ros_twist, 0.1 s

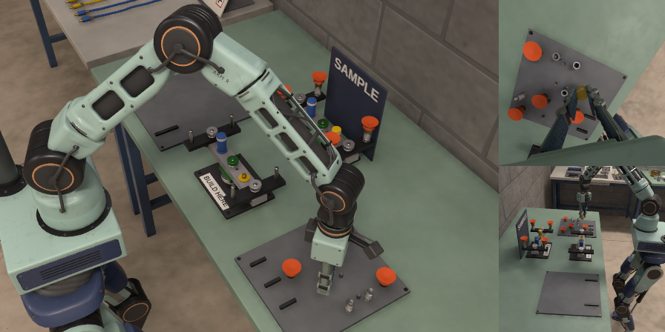R 449 -317 938, 1 0 -100, -71 -70 0, 23. Base. Camera 32 -833 1935, 30 63 -72, 90 -43 0

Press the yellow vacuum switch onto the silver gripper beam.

twist: {linear: {x: -0.022, y: 0.251, z: 0.073}, angular: {x: 0.00, y: 0.00, z: 0.00}}
gripper: {position: 0.020}
cmd_vel: {linear: {x: 0.000, y: 0.000}, angular: {z: 0.00}}
